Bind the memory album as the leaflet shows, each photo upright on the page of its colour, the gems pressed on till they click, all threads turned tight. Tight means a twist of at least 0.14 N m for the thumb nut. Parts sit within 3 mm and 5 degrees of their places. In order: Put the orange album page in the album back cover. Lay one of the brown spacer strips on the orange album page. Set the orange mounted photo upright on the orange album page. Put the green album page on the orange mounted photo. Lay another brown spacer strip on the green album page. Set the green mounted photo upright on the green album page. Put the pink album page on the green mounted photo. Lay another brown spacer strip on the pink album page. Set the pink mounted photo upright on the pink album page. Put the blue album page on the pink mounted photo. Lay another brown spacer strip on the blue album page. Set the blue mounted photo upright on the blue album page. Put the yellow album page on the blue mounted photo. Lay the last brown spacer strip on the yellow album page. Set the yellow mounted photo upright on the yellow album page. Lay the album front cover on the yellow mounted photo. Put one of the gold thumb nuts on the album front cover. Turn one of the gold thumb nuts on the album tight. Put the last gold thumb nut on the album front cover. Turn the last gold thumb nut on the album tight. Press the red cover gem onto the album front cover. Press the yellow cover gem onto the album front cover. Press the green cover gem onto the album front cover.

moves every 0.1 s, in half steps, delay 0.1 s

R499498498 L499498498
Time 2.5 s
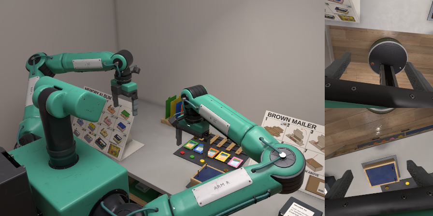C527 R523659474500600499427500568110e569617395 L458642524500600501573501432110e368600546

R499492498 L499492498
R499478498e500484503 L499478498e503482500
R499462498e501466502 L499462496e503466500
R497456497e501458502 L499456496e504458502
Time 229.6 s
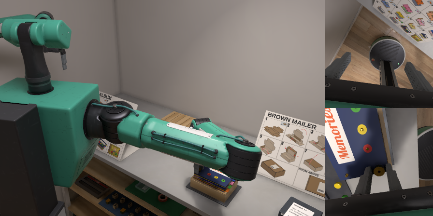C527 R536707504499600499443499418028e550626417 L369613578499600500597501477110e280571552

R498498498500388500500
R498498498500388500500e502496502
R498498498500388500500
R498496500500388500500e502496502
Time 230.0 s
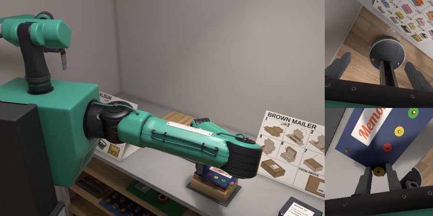C527 R535707504500600498523499403028e551625417 L369613578499600500597501478110e280571552

R498498498500388500500
R498498498500390500500e501500506
R498498498500390500500
R498496500500388502500
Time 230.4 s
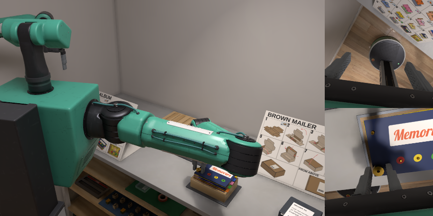C527 R535707504500600498587499451028e551624417 L369613578499600500597501478110e280571552

R498498498500388502500e501498504
R498498498500390500500
R500498498500388500500
R498498498500388500500e502494502
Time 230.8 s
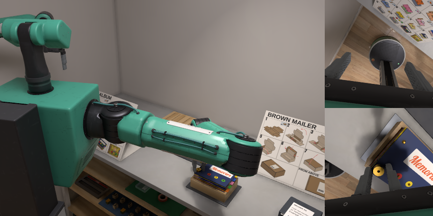C527 R535706504500600499595500530028e551623417 L369613578499600500597501478110e280571552

R498498498500390500500
R498498498500396500500e501500504
R498498498500434500500
R500498500500476500500
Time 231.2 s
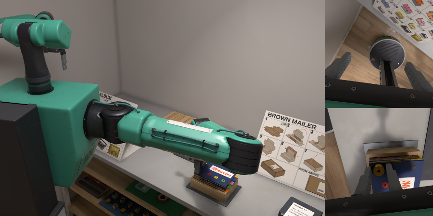C527 R535707504500600499544501590028e551622418 L369613578499600500597501478110e280571552

hold
R498498498
R498498498500508500484
R498498498500546500500
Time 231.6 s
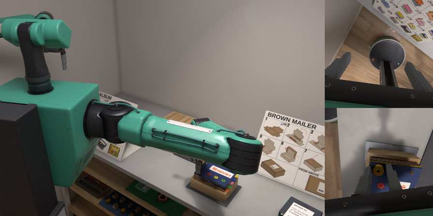C527 R535707504500600499534501594028e551622418 L369613578499600500597501478110e280571552

R498498498500588500500
R498498498500608500500e500504500
R498498498500612500500
R498498498500612498500e500508500
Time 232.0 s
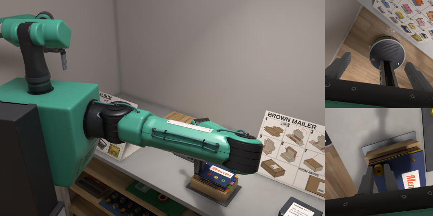C527 R535707504499600499577501564020e551622418 L369613578499600500597501478110e280571552

R500498498500612498500
R500496500500612498500
R500496500502610498500e500504498
R500498500502612498500
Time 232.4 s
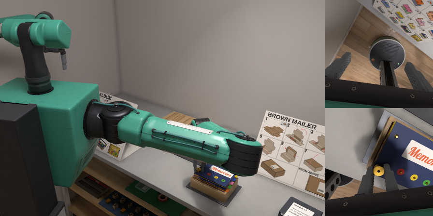C527 R535707504499600498599500486020e551623418 L369613578499600500597501478110e280571552

R500498498500612498500e500506500
R500498498500612498500
R500496498500612498500e500504502
R500496498500610498500
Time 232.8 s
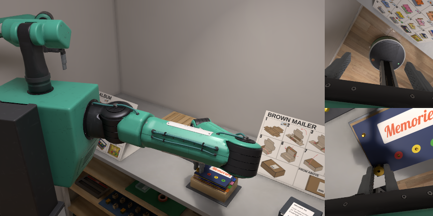C527 R535707504499600499557499418020e551624417 L369613578499600500597501478110e280571552

R500498498500610498500e500506502
R500498498500612498500
R500496498500612498500e500506502
R500496498500612498500
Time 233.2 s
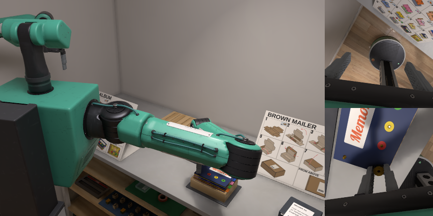C527 R535707504499600499478499402020e550625417 L369613578499600500597501478110e280571552

R500498498500604500500e500506500
R500498498500566500500
R500498498500516500510
R500496498500458500508
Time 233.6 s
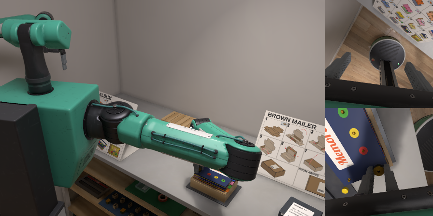C527 R535707504499600499421499439020e550627416 L369613578499600500597501478110e280571552

R500498498500412500500e501500504
R498498498500392500500
R498498498500388500500
R497500496500388500500e503494506
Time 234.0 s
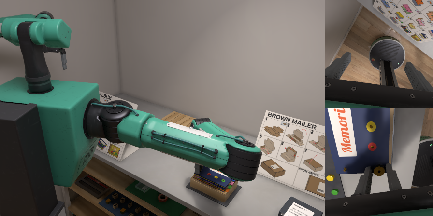C527 R535706504499600499461499408028e550626417 L369613578499600500597501477110e280570552

R498498498500388500500
R498496500500388500500e503498504
R498496500500388500500
R498498498500390500500
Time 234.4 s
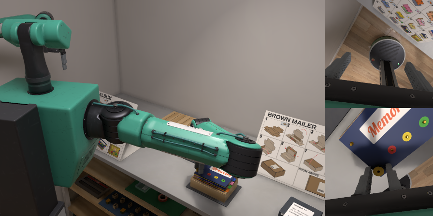C527 R535706504500600498542499409028e551625417 L369613578499600500597501478110e280571552

R498498498500388500500e501500504
R498498498500388500500
R500498500500390502500
R498498498500390502500
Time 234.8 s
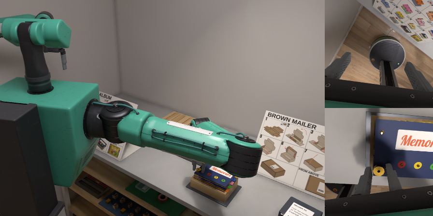C527 R535706504500600498595499470028e551624417 L369613578499600500597501478110e280571552

R498498498502388500500e500496500
R498498498500388500500
R498498498500388500500e501502504
R498498498500388500500
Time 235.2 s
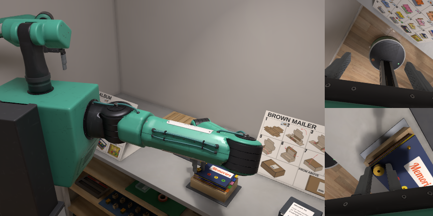C527 R535707504500600499587501549028e551622418 L369613578499600500597501478110e280571552

R500498498500396500500
R498498498500434500500
R498498498500484500484
R498498498500544500500e500504502
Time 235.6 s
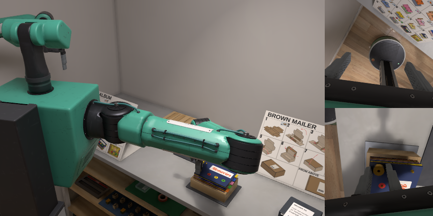C527 R535707504500600499535501594028e551622418 L369613578499600500597501478110e280571552

R498498498500588500500
R498498498500608500500e500506502
R498498498500610500500
R498498498500612500490e500506500
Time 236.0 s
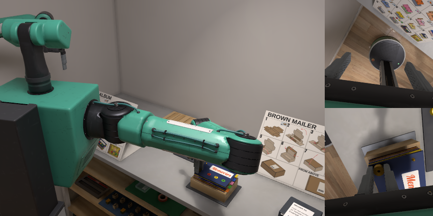C527 R535707504500600499577501564020e551622418 L369613578499600500597501478110e280571552

R500498498500612500500
R500498498500612500500e500504500
R500498498500612498500
R500496498500612498500e500506502
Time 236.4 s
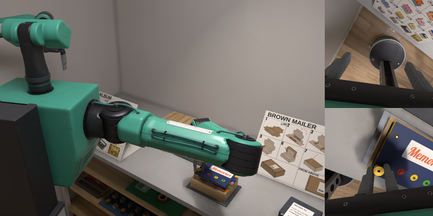C527 R535707504499600499599500487020e551623417 L369613578499600500597501478110e280571552

R500496498500610498500
R500496498500612498500e500506500
R500498498500612498500
R500498498500612498500e501506504
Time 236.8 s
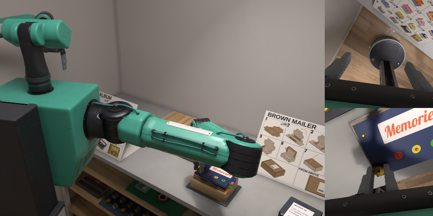C527 R535707504499600499557500418020e551624417 L369613578499600500597501478110e280571552

R500496498500612498500
R500496498500610498500e501504504
R500498498498612498500
R500498498498612498500e503506504
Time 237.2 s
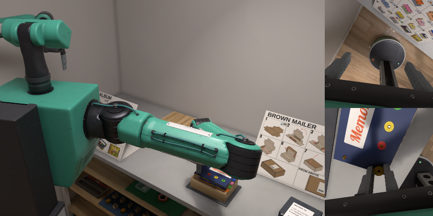C527 R535707504499600499478499402020e550625416 L369613578499600500597501478110e280571552

R500498498500604498500
R500496498500566500500
R500496498500516500510
R500498498500458500508e501502504
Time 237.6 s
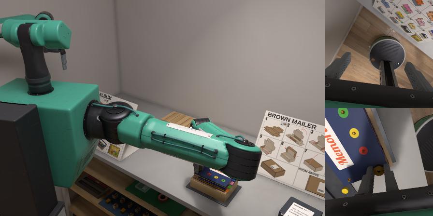C527 R535707504499600499421499439020e550626416 L369613578499600500597501478110e280571552

R500498498500412500500
R498498498500392500500
R498498498500388500500e503494506
R498498498500388500500
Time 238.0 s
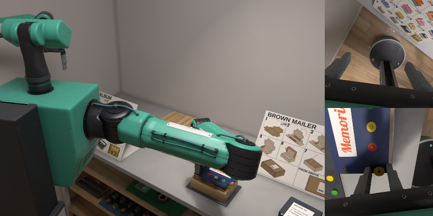C527 R536707504499600499462499408030e550625417 L369613578499600500597501477110e280571552

R498498498500388500500e502496502
R498498498500388500500
R498498500500390500500e503498504
R498498498500390500500
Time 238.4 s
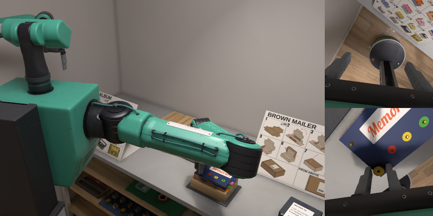C527 R535706504500600498542499409028e551624417 L369613578499600500597501478110e280571552

R498498498500388500500
R498498498500388500500e501500504
R498498500500390502500
R498496500500390502500
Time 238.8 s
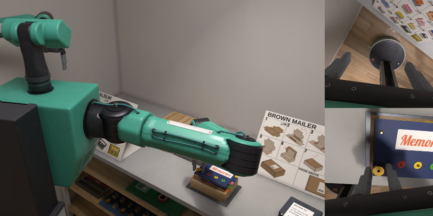C527 R535707504500600498595499470028e551624418 L369613578499600500597501478110e280571552

R498498498500388500500
R498498498500388500500e502496500
R498498498500388500500
R500498498500388502500e500500502
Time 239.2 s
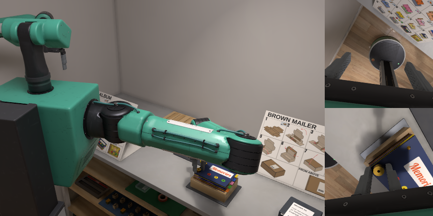C527 R535707504500600499587501549028e551622418 L369613578499600500597501478110e280571552

R498498498500396502500
R498498498500434500500
R498498498
hold
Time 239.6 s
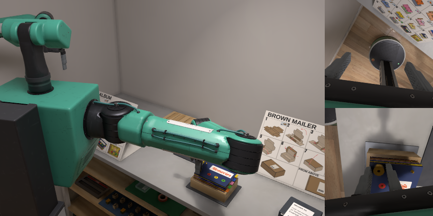C527 R535707504500600499535501594028e551622418 L369613578499600500597501478110e280571552

hold
R498498498500546500484
R498498498500592500500e500504502
R500498498502610500500
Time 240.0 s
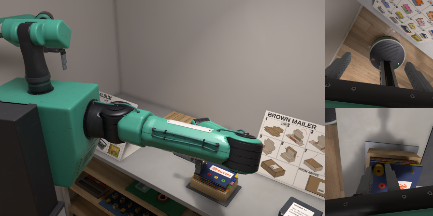C527 R535707504500600499546501589021e551622418 L369613578499600500597501478110e280571552

R500498498502612498500e498508500
R500498498500612498500
R500498500500612500500e501506504
R500498498500610498500
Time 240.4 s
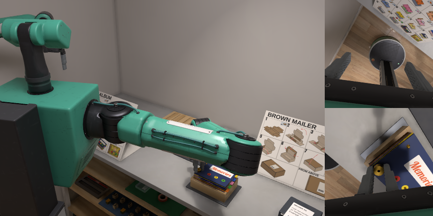C527 R535707504500600499596501527020e551623418 L369613578499600500597501478110e280571552

R500498498500610498500e500506502
R500498498500612498500
R500498498500612498500
R500498498500612498500e500506502
